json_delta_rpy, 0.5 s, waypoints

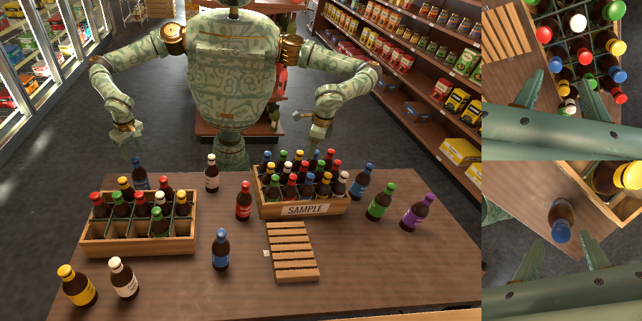R 424 -326 226, 1 0 -100, 90 -44 0, 52. L 401 341 312, 0 0 -100, -95 30 0, 52. Base. Camera 1156 114 898, -75 -3 -66, -9 99 6

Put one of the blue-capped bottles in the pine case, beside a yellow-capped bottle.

{"right": {"position": {"x": -0.5, "y": 1.1, "z": -52.2}, "rotation": {"roll": -0.4, "pitch": 0.4, "yaw": 0.3}}, "left": {"position": {"x": 0.0, "y": -0.1, "z": 0.1}}, "base": {"forward": 0.0, "left": -0.1, "turn_left": 0.0}}
